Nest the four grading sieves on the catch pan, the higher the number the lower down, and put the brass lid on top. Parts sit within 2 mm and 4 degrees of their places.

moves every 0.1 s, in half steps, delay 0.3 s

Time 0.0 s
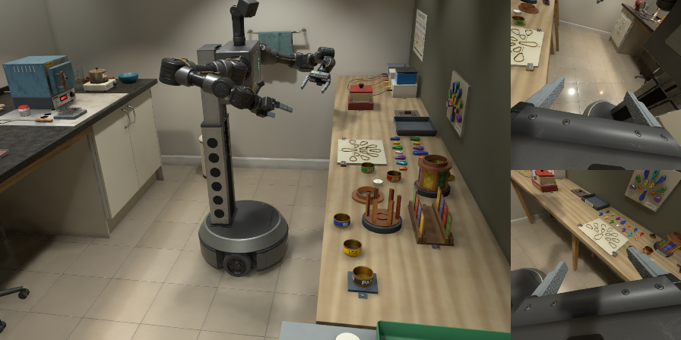C525 R521643702579546540559461429110e408593705 L568655836451544425414490550110e571639942

hold
B500500498
B501500494
B502500487
B503500480
R499500498 B504500473
B505500467
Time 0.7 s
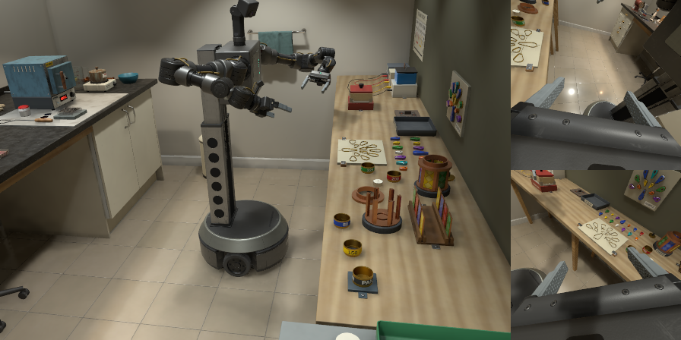C525 R520643702580546539558461428110e408593705 L568655835450544425414490551110e571639941

L499500498 B505500461
B506500456
R497500499 B507500450
B508500444
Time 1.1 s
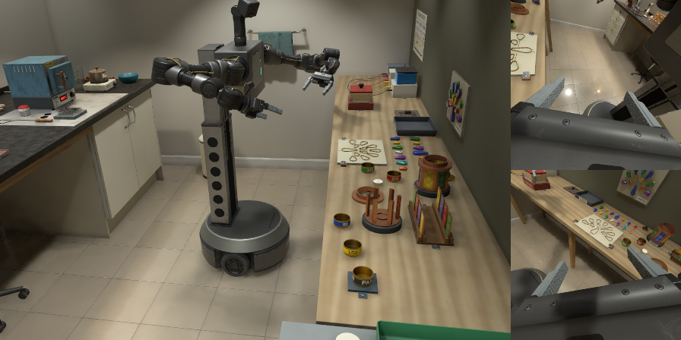C525 R509643697583546532552461424110e399593709 L569655826444544430419490558110e580639932

B509499439
B510499435
B510499431
L499500498 B510499428
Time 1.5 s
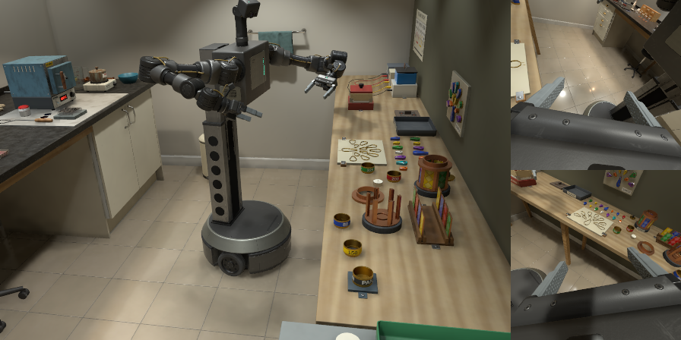C525 R489643690587546519539461417110e383593719 L568655809434544439429490570110e595639913

R498500501 B511499424
B512499420
B512499417
B512499416
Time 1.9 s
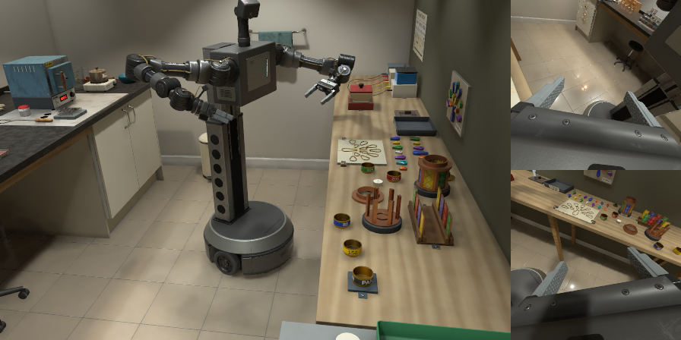C525 R465643687589546503524461411110e364593736 L564655789424544452443490581110e611639884

B512499415
B512499415
B512499414
B513499413
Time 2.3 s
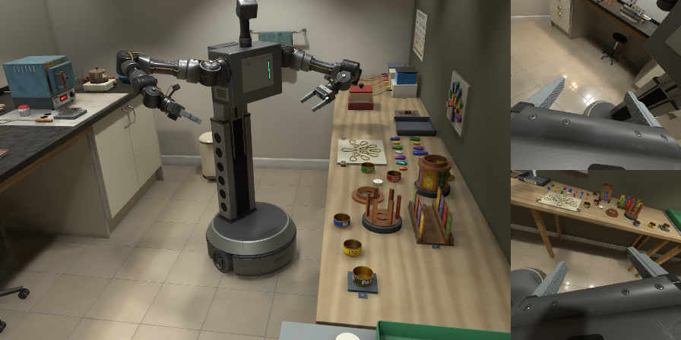C525 R428643690586546479499461408110e346593762 L551655761414544474467490594110e621639845

B513499414
B512499416
B511499417
B511499419
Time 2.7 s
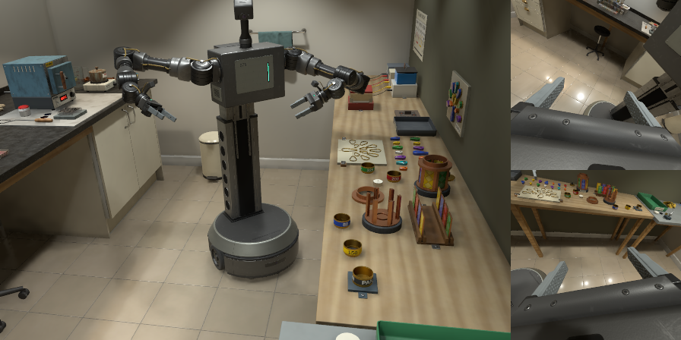C525 R396643702578546458475461411110e335593792 L533655740410544497492490599110e622639803

B511499422
B511499425
L502500499 B511499428
B510499433
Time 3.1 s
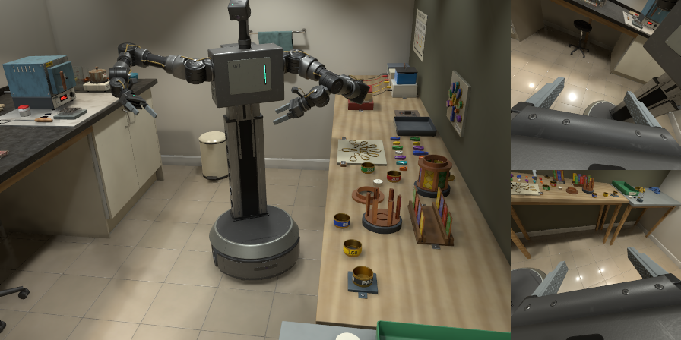C525 R368643721565546440454461420110e331593824 L510655724412544519516490598110e612639763

B509499437
B508499441
B508499446
B507499452
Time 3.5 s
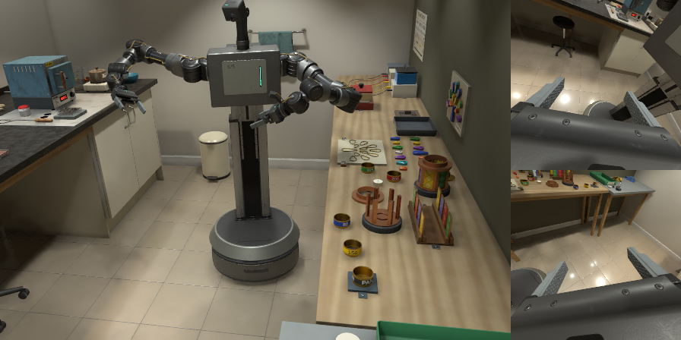C525 R349643742551546428438461432110e335593851 L489655715418544537537490592110e596639731

B506499457
R502500499 B505499464
R502498499 B504499469
L503500501 B503499476
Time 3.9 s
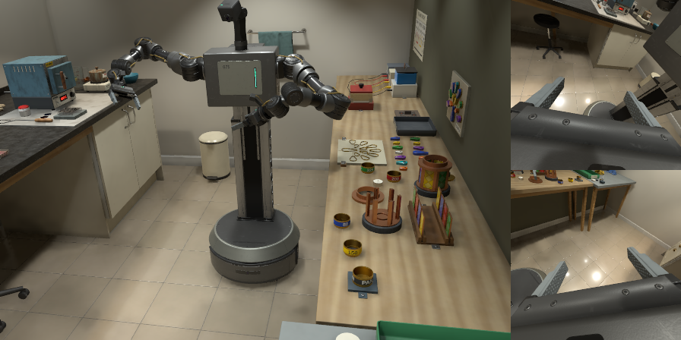C525 R338643760539546420428461442110e341593871 L472655712425544550551490586110e579639709

B503499482
R502500499 B502499488
L502500499
B503499499
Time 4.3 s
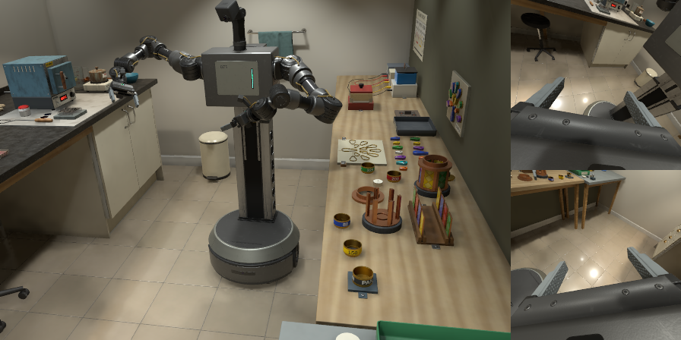C525 R334643770532546417424461448110e346593881 L463655711430544556558490581110e568639699

B510499500
R501500497 B518499500
B526499503
B533500506
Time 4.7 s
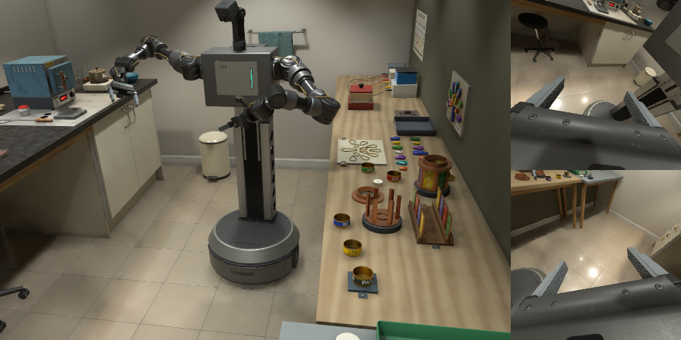C525 R333643771531546417423461450110e347593883 L461655710431544557559490580110e566639696

B540500508
B547500506
B553500505
B559501506
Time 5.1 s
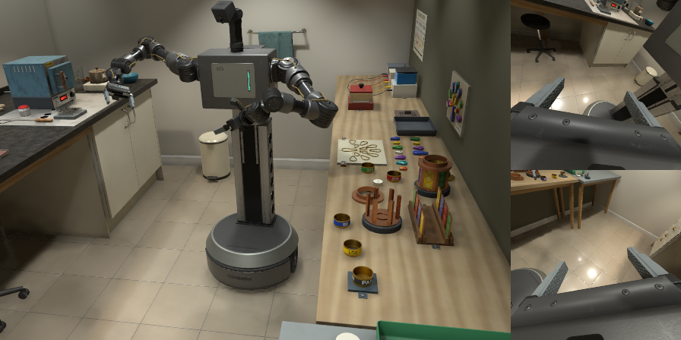C525 R329643761530546417423461450110e345593875 L457655699431544557560490580110e562639685

R498502497 B563501506
B566501504
B569501502
B571501502
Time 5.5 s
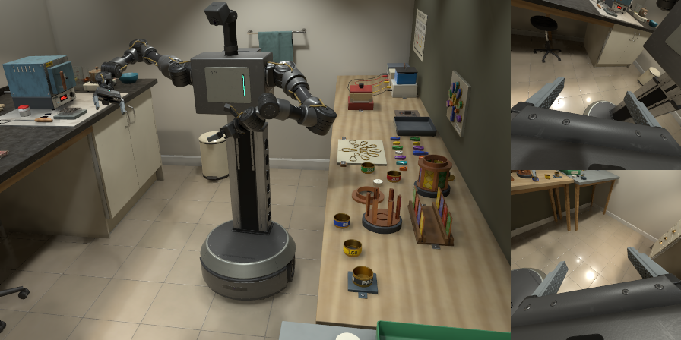C525 R323643737531546417423461450110e339593853 L451655676431544557559490580110e556639664

B572501502
B573501501
B572501500
B571501499
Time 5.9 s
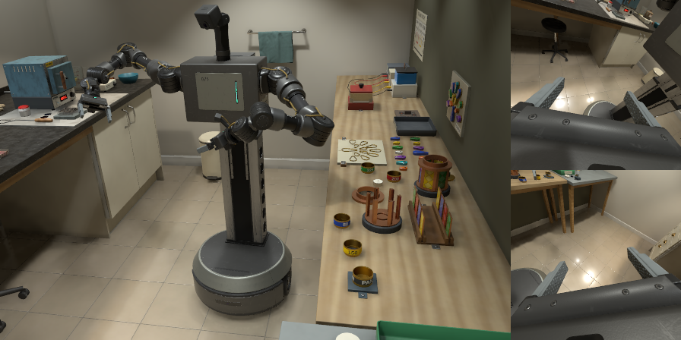C525 R316643708531546417423461450110e331593824 L444655647430544557559490580110e550639636

B567501499
B564501499
B561501498
B557500498
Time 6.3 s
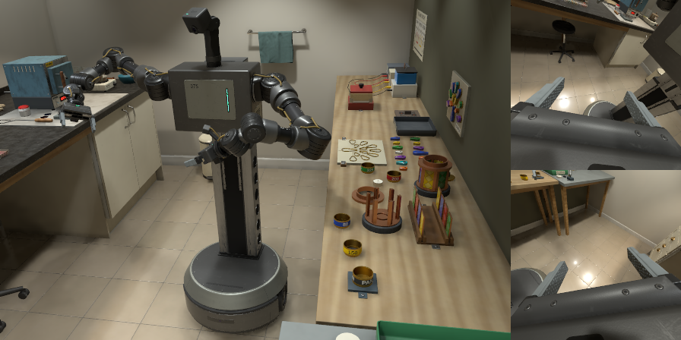C525 R308643677532546417423461449110e323593793 L437655617430544556558490580110e542639607

B551500498
B545500499
B538500500
B530500500
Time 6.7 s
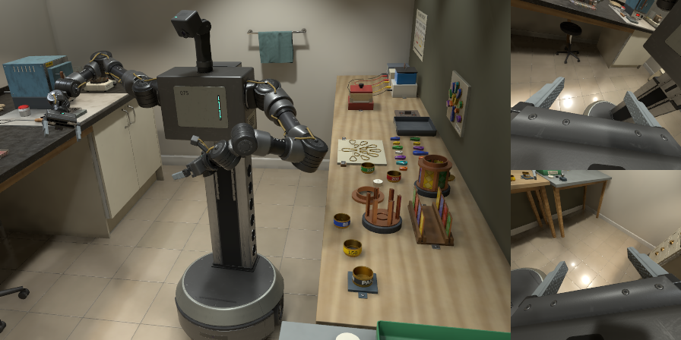C525 R302643653531546417423461449110e317593768 L430655592430544557559489580110e536639581

B523500500
B516500500
B508500500
B503500503
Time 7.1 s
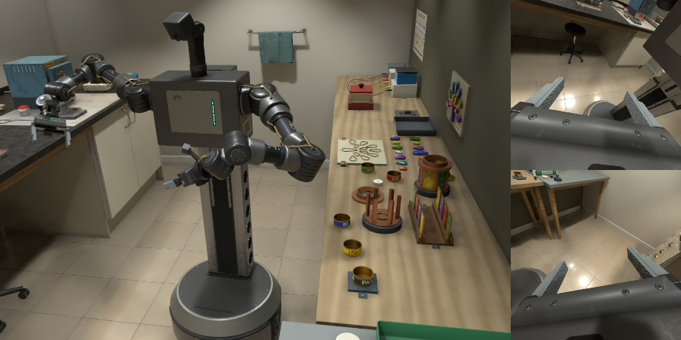C525 R298643639531546417423461449110e312593752 L427655579430544557559489580110e531639565

B502501510
B505501520
R501500494 B509501529
L503502493 B512501537
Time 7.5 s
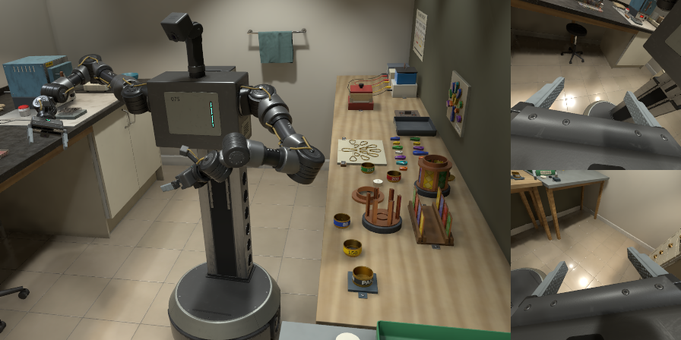C525 R297643634532546417423461449110e311593747 L426655575430544556558490581110e530639561

B515501545
B517501552
R503498501 B519501559
B520502565
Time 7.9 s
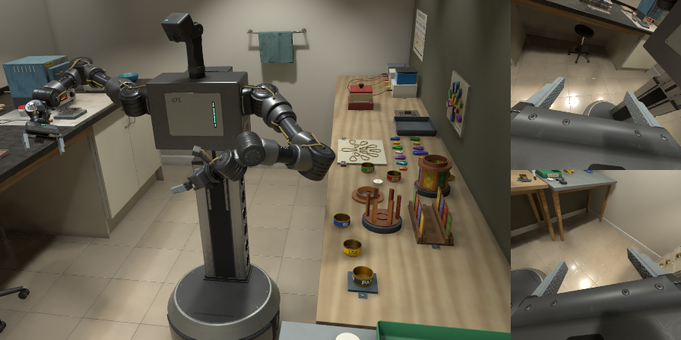C525 R301643616539546420429461442110e305593733 L435655569425544549550490586110e539639565

L502500499 B522502571
B524502574
R502500499 B526502577
B526502580
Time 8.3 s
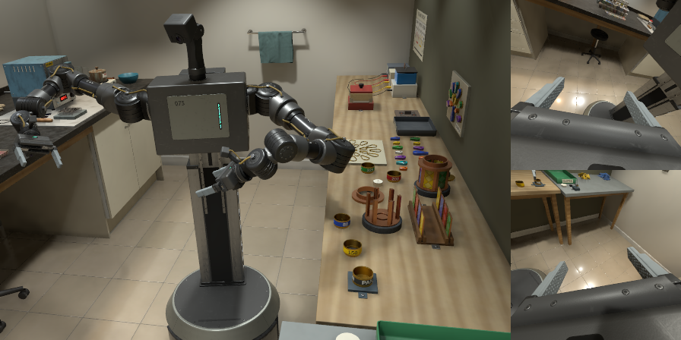C525 R314643583554546429441461430110e297593700 L455655562417544534533490594110e557639576

B526502582
B526503583
B526503582
B525503578
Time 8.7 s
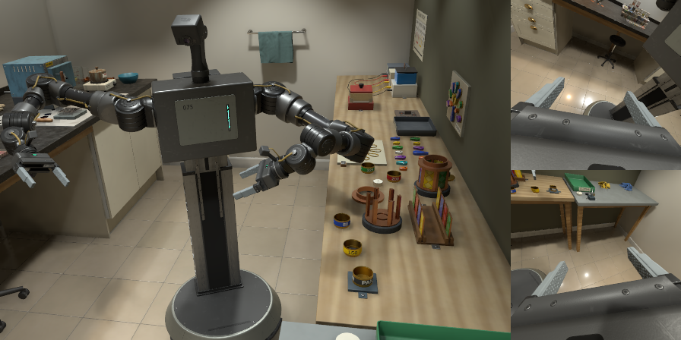C525 R336643550567546442456461419110e295593655 L477655557412544517514490598110e576639594

L501500502 B524502574
B523502572
B521502567
B519502563
